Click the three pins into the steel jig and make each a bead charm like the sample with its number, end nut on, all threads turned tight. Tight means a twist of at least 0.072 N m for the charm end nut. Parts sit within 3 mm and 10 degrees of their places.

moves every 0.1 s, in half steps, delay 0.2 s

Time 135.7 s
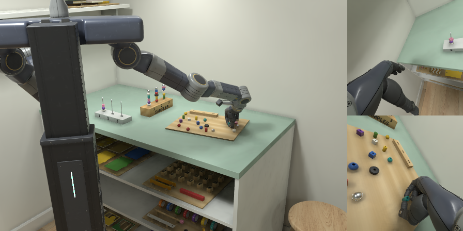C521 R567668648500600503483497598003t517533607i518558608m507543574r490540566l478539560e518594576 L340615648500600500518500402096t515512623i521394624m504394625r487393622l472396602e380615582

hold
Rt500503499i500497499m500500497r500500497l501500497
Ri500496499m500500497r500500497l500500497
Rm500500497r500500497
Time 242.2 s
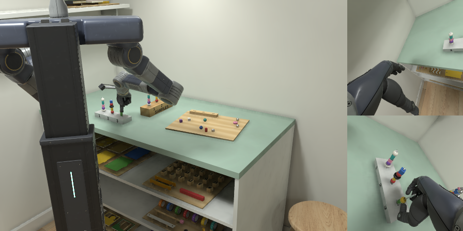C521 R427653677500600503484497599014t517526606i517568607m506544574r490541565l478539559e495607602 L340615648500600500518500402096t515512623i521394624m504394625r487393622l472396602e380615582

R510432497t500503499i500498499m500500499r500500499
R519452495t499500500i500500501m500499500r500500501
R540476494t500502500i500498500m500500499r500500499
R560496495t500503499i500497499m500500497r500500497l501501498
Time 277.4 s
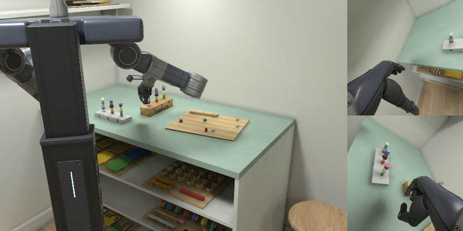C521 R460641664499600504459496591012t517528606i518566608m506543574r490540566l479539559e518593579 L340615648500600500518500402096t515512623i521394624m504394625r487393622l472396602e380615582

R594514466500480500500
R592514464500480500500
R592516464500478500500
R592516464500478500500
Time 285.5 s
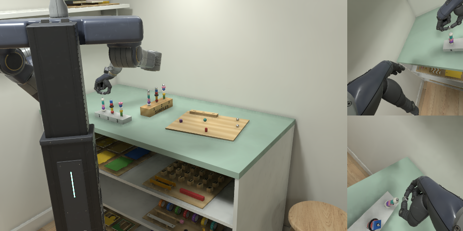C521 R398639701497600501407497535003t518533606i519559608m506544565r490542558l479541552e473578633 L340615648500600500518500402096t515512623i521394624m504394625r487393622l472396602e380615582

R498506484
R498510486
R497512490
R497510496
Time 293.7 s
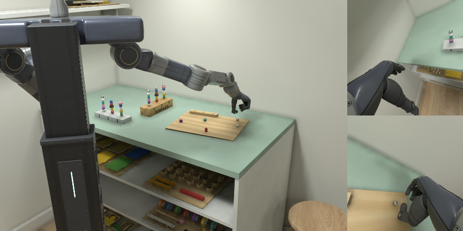C521 R583657666503600502582497558012t517528606i517566608m506543574r490540566l478539560e521586584 L340615648500600500518500402096t515512623i521394624m504394625r487393622l472396602e380615582

hold
hold
R496496499
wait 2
R496512499
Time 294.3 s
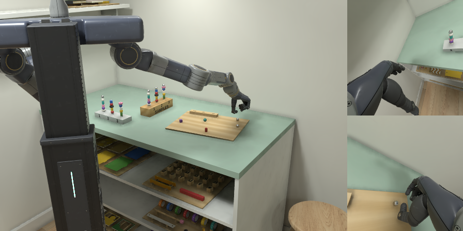C521 R582657666503600502582496558012t517528606i517566608m506543574r490540566l478539560e521586584 L340615648500600500518500402096t515512623i521394624m504394625r487393622l472396602e380615582

R494528501
R494540501
R494542499
R496536499
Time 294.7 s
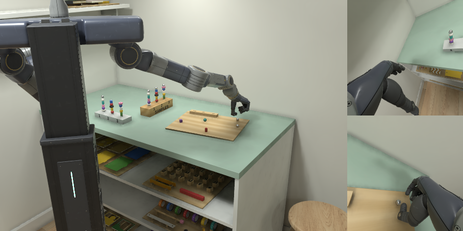C521 R582661667503600502582497557012t517528606i517566608m506543574r490540566l478539560e519587585 L340615648500600500518500402096t515512623i521394624m504394625r487393622l472396602e380615582

R498526498
R498510498
R497500496
hold
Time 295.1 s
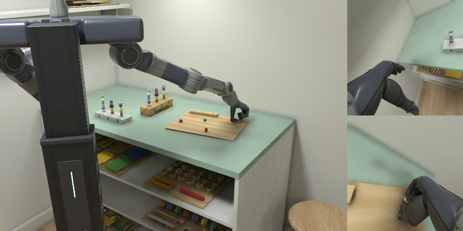C521 R582669667503600502582497558012t517528606i517566608m506543574r490540566l478539560e516591590 L340615648500600500518500402096t515512623i521394624m504394625r487393622l472396602e380615582

Rt500504500i500495500
Rt500505500
Ri501495500
Ri501494500
hold
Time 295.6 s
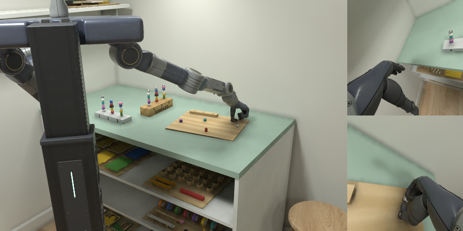C521 R582669667503600502582496557008t517530606i518563608m506543574r490540566l478539560e516591590 L340615648500600500518500402096t515512623i521394624m504394625r487393622l472396602e380615582

Ri500499500
Rt501500499i500499499l501500499
Rt501502498i501497498m500500497r500500497l501500497
hold
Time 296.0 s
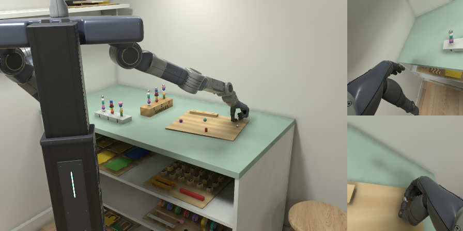C521 R582668667503600502582496557004t517532607i518559609m506543574r490540566l478539560e516591590 L340615648500600500518500402096t515512623i521394624m504394625r487393622l472396602e380615582

Rt500503499i500495498m500500497r500500497l501500497
Rt500503499m500500497r500500497l501500497
Rm500500497
Ri501496498m500500497r500500497l500500498
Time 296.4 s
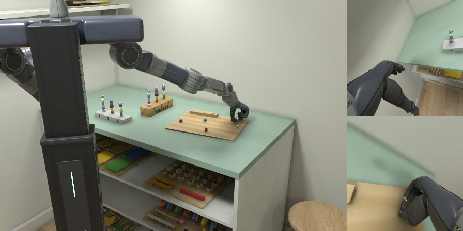C521 R582669667503600502582496558003t518533606i519559608m506543571r490540563l479539557e516591590 L340615648500600500518500402096t515512623i521394624m504394625r487393622l472396602e380615582

R498494498m500500497l500501498
R498476498
R494458499m500501498r500501499
R481448497500494502500e523482464
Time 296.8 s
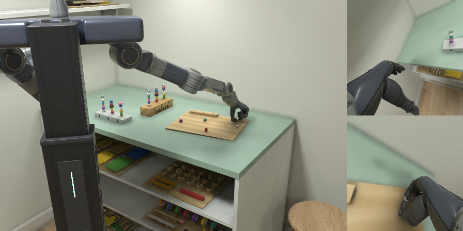C521 R581668667503600502582496557003t518533606i518559608m506543567r490540559l479539554e516591590 L340615648500600500518500402096t515512623i521394624m504394625r487393622l472396602e380615582

R464450499500484502500m500501499r499501499l500501499e522484456
R444460504500476500500e516492455
R427468509500472500500e510498458
R413472511500468500500r500502499e506502461
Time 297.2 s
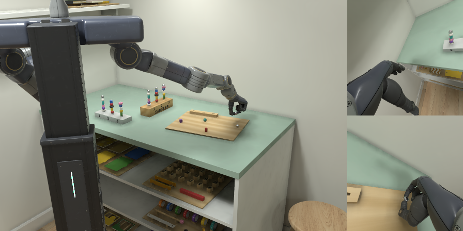C521 R578659667502600502578497562003t518533606i519559608m506544565r490541558l479540553e520588582 L340615648500600500518500402096t515512623i521394624m504394625r487393622l472396602e380615582

R403472512500466502500e503504465
R401472513500464502500e504500473
R400474511500462500500e503498481
R400472511500464500500e504492487
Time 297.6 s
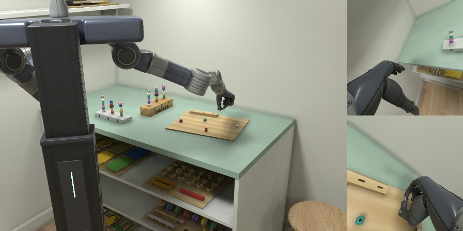C521 R559652670502600503562496579003t518533606i519559608m506545565r490542557l479541552e522588572 L340615648500600500518500402096t515512623i521394624m504394625r487393622l472396602e380615582

R401472513500464502500
R403474512500464502500
R401474513500464502500
R401472513500464502500e504488512
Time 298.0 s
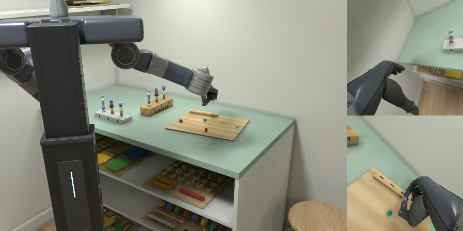C521 R537647673502600503537496593003t518533606i519559608m506545565r490543557l479541552e523587568 L340615648500600500518500402096t515512623i521394624m504394625r487393622l472396602e380615582

R403472512500464500500e505484518
R402474510500464500500e504488524
R400472511500464500500e502488528
R401472513500464502500
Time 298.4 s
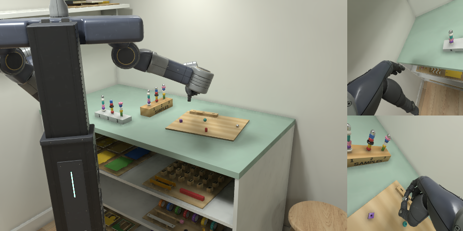C521 R516641676501600504510496599003t518533606i519559608m506545565r490543557l479541552e524585570 L340615648500600500518500402096t515512623i521394624m504394625r487393622l472396602e380615581

R403472512500464502500
R403472512500464500500
R403472512500464500500e493486550
R400474511500464500500t499501499e492484552
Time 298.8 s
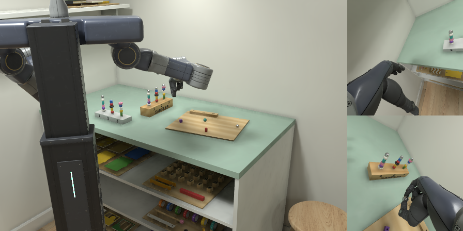C521 R494636679499600504482496598003t518533606i519559608m506545565r490543557l479541552e524583577 L340615648500600500518500402096t515512623i521394624m504394625r487393622l472396602e380615582

R400476511500466500500t499500500i500497499m500500501r500499501l500500501e486488555
R401480513500466502500m500499502r500499502l500500502e480494558
R401488513500464502500r500499502e475498560
R401500513500464500500t500501499m500500502e467506562
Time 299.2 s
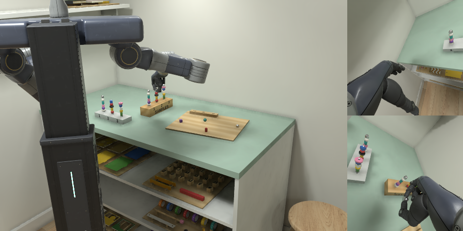C521 R472630682499600503456497590004t518533606i518559608m506545565r490542557l478541552e521580588 L340615648500600500518500402096t515512623i521394624m504394625r487393622l472396602e380615582

R400510511500464500500e461508562
R400516511500464500500e455512561
R400520511502466500500e450512560
R400520511502466502500e442512561
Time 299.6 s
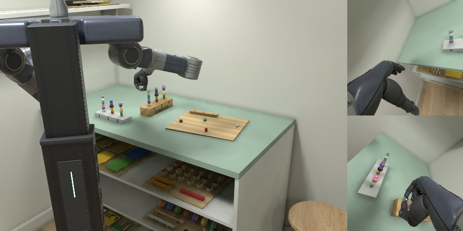C521 R450630685498600502433497574004t517533606i518559608m506544567r490541559l478541554e514580602 L340615648500600500518500402096t515512623i521394624m504394625r487393622l472396602e380615582

R403520512500464502500e436512558
R409520512500466500500t500502499i501496498r500500501l501499501e431512555
R414518509502470500500l501500500e432510548
R432510506502476500500m500500499r500500499e445506537
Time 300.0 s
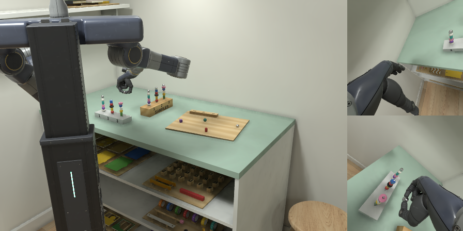C521 R428635689497600502415496553004t517533606i518559608m506544568r490541559l478541554e502582616 L340615648500600500518500402096t515512623i521394624m504394625r487393622l472396602e380615581

R456504503500484500500t500503499i501495498m500500498l500501499e461502524
R480500501t500502499i501496498r500501498l500500499
R494498499t500501499i500497498r500500499
R500498498502500502500m500500501r500500501
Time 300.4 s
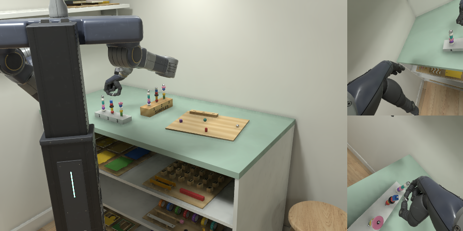C521 R413638690497600501407497536003t517533606i519558608m506544567r490541559l479541554e490584624 L340615648500600500518500402096t515512623i521394624m504394625r487393622l472396602e380616582

Rl500500501
R500498498500500500500m500500502
hold
R497498496
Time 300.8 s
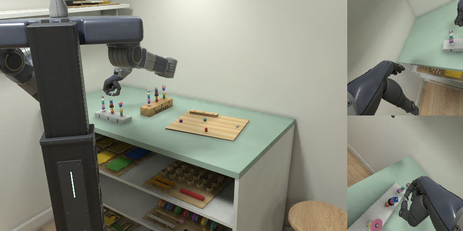C521 R412638691496600502407496536003t517533606i518559608m506544566r490542559l478541554e490584624 L340615648500600500518500402096t515512623i521394624m504394625r487393622l472396602e380615582

R494500489
R493502483
R493506483
R492510485
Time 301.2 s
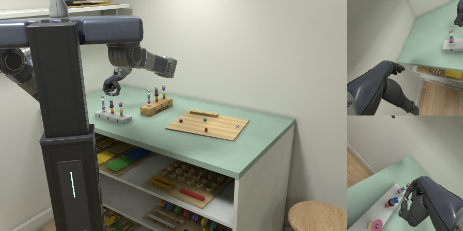C521 R412638690496600501407496536003t517533606i518559608m506544568r490542560l478541554e490584624 L340615648500600500518500402096t515512623i521394624m504394625r487393622l472396602e380615582

R495514491
R499514494
R500512498
R500508498
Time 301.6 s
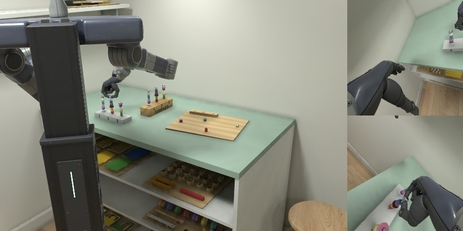C521 R411641687496600501407496536003t517533606i518559608m506544568r490542560l478541554e490586623 L340615648500600500518500402096t515512623i521394624m504394625r487393622l472396602e380615582

hold
hold
hold
R500500498500526498500
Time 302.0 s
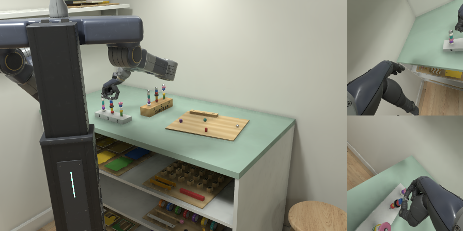C521 R411643687496600501407496536003t517533606i518559608m506544568r490542560l478541554e490587623 L340615648500600500518500402096t515512623i521394624m504394625r487393622l472396602e380615582

R502500498500552498500
R501500496500564500500e514510486
R501498496500568500500e497538480
R502498498500574500500
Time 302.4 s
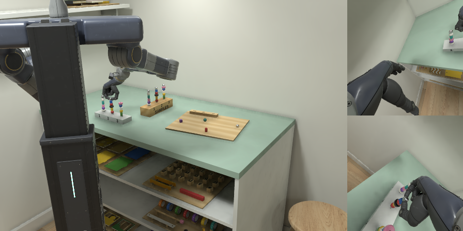C521 R411643687498600501415497553003t517533606i518559608m506544568r490542560l478541554e492586622 L340615648500600500518500402096t515512623i521394624m504394625r487393622l472396602e380615582

R502498498502580500500t500502499i501496499
R500498498502584498500i501496498m500500499r500500499
R500498498500588498500i501495498m500500498l501500499
R500498498500592500500t500503498r500500498e429518525
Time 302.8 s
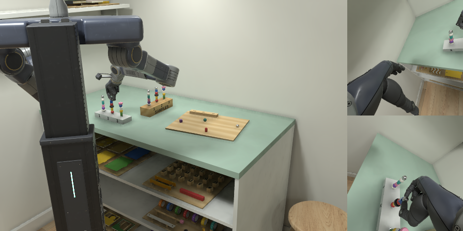C521 R412643687498600503456497590003t517533606i518559608m506544568r490542560l478541554e490593618 L340615648500600500518500402096t515512623i521394624m504394625r487393622l472396602e380615581

R499498496500582498500m500500498l500500498
R499498496500564498500t500502499i500497499m500500499l500500499
R501498496500538498500t500501500i500499500m500500501r500500501l500500501
R501498496t500499500i500501500m500500501
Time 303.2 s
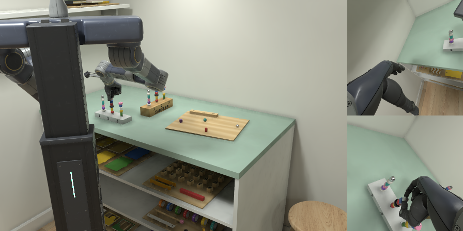C521 R412643687500600503520497598003t517533606i519558608m506544566r490542558l479541553e477598622 L340615648500600500518500402096t515512623i521394624m504394625r487393622l472396602e380616582

Rt500497501i500502500
Rt500496500i500503499
Rt500495500i500504499
Rt500497499i499505499m500499504r500500502l500499502
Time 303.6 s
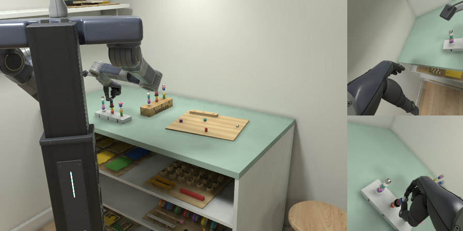C521 R412643687501600503536496593005t517532607i518560609m506544566r490542559l478541554e472598623 L340615648500600500518500402096t515512623i521394624m504394625r487393622l472396602e380615582

Ri499504500m500500506r500500503l500499504
Rt501500500m500500506r500500503
Rm500500504l501499503
Rr500500502l500500502
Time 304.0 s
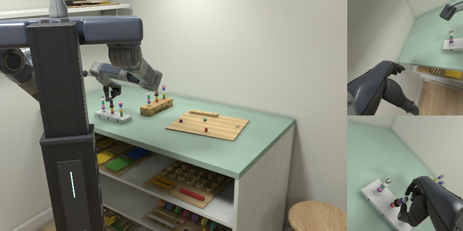C521 R412643687502600503536497593012t517527606i517565608m506543570r490542561l478540556e472598624 L340615648500600500518500402096t515512623i521394624m504394625r487393622l472396602e380615582

Rl500500501
Rm500500501r500500502l500500501
hold
Rr500499501
hold
R501500496r500499501
hold
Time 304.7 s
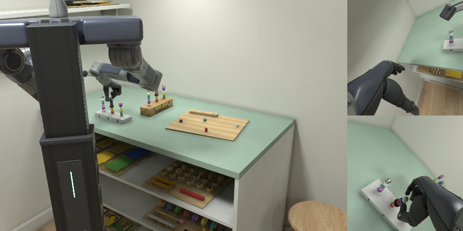C521 R412643687502600503536497593012t517527607i517566608m506543574r490541565l478539560e472598624 L340615648500600500518500402096t515512623i521394624m504394625r487393622l472396602e380615582

hold
hold
R502476498
R506458497500502500500
R515458494500504500500e511482506
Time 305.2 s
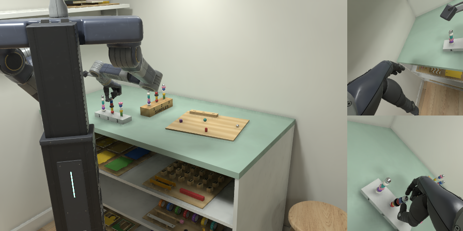C521 R412643687502600503536497593012t517527607i517566608m506543574r490540566l478539560e472598623 L340615648500600500518500402096t515512623i521394624m504394625r487393622l472396602e380615582

R529470492500508500500e520488501
R550486484500510500500e534502487
R572500479500512500500e549514473
R589506475500516500500e557520459
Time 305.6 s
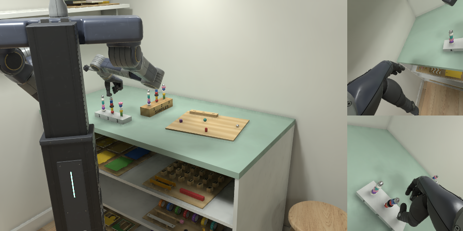C521 R416635686502600503539497592012t517527607i517566608m506543574r490540566l478539560e475596624 L340615648500600500518500402096t515512623i521394624m504394625r487393622l472396602e380615581

R599510471500518500500e559520451
R603512471500518500500e559518445
R603512471500518498500e556518443
R601512471500518498500e550516440
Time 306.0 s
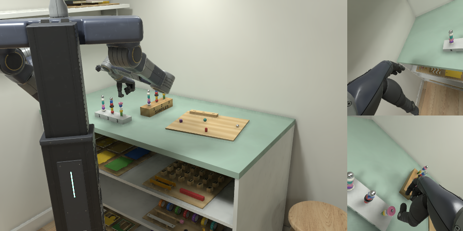C521 R435636681502600503549496587012t517527607i517566608m506543574r490540566l478539560e488600615 L340615648500600500518500402096t515512623i521394624m504394625r487393622l472396602e380615582

R601512471500518500500e545512437
R601512471500520500500e543510437
R601512471500520500500e537508438
R603512471500518498500e533506436
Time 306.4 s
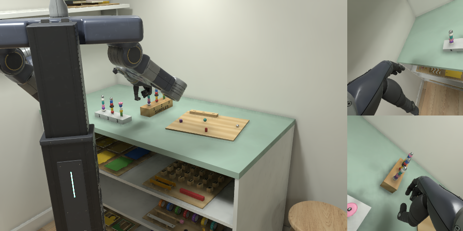C521 R458639675502600503561496579012t517527607i517566608m506543574r490540566l478539560e500603601 L340615648500600500518500402096t515512623i521394624m504394625r487393622l472396602e380615581

R601512471500518498500e527504437
R601512471500518500500e523502440
R601512471500518500500e520500442
R601512471500518498500e516498447
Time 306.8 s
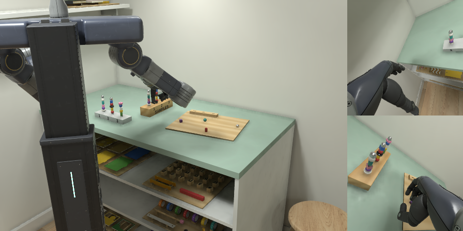C521 R481642669503600503572496570012t517527607i517566608m506543574r490540566l478539560e507605586 L340615648500600500518500402096t515512623i521394624m504394625r487393622l472396602e380615582

R601512471500518498500e513496452
R601512471500518500500e510496456
R601512471500518500500e508496460
R601510473500518500500e507494467
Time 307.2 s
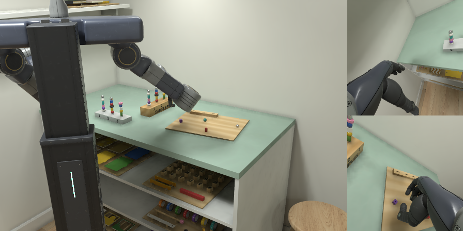C521 R504646663503600502581496559012t517527607i517566608m506543574r490540566l478539560e511605573 L340615648500600500518500402096t515512623i521394624m504394625r487393622l472396602e380615582

R601510473500520500500e506492473
R601512471502520498500e507490477
R603512471502518498500e507490481
R601510471500518500500e508490489
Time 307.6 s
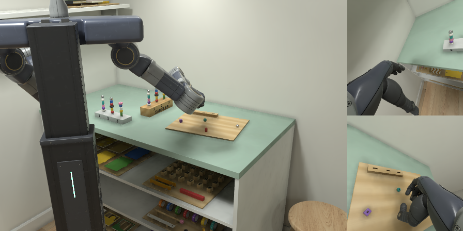C521 R527649657503600501588497547012t517527607i517566608m506543574r490540566l478539560e513603565 L340615648500600500518500402096t515512623i521394624m504394625r487393622l472396602e380615582

R599512471500518500500e510490497
R601512471500518498500e510488501
R601510471500518498500e509486507
R597508471502518498500e510484513
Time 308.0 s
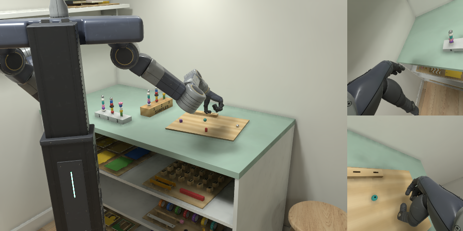C521 R550652651503600501594497534012t517527607i517566608m506543574r490540566l478539560e515601562 L340615648500600500518500402096t515512623i521394624m504394625r487393622l472396602e380615582

R587510473502516500500e510484515
R566508480500512500500
R543502488500508498500
R519500493
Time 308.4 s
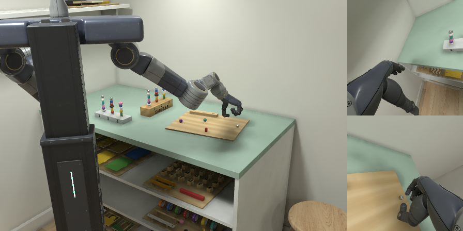C521 R572655645503600501598497521012t517527607i517566608m506543574r490540566l478539560e517598564 L340615648500600500518500402096t515512623i521394624m504394625r487393622l472396602e380615582

R506498497502502498500
hold
hold
hold
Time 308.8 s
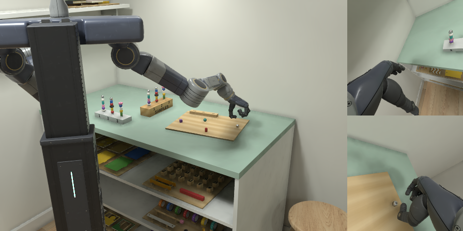C521 R578656643504600500598496517012t517527607i517566608m506543574r490540566l478539560e518597566 L340615648500600500518500402096t515512623i521394624m504394625r487393622l472396602e380615582

hold
R495498497
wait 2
R498496498
hold
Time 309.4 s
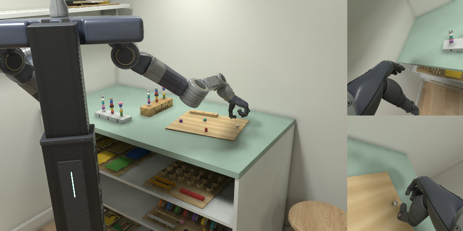C521 R578656643504600501598496517012t517527607i517566608m506543574r490540566l478539560e518597566 L340615648500600500518500402096t515512623i521394624m504394625r487393622l472396602e380615582

hold
R498514500
R496530503
R494542503
R496548503500500502500
R498540500
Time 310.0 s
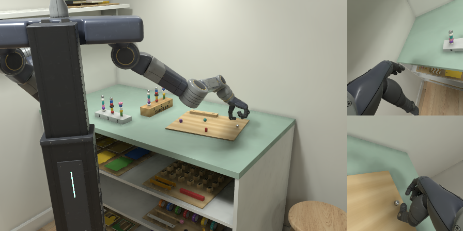C521 R578659644504600501598496517012t517527607i517566608m506543574r490540566l478539560e517598567 L340615648500600500518500402096t515512623i521394624m504394625r487393622l472396602e380615582

R498526498e497502509
R497512496
hold
hold
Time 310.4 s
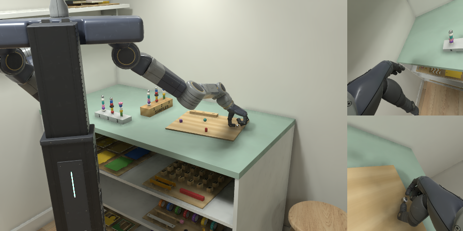C521 R577668644503600500599497517012t517527607i517566608m506543574r490540566l478539560e515600570 L340615648500600500518500402096t515512623i521394624m504394625r487393622l472396602e380615582

Rt500505500i501496500
Ri501495500
Ri501495500
Rt500502500i500495500
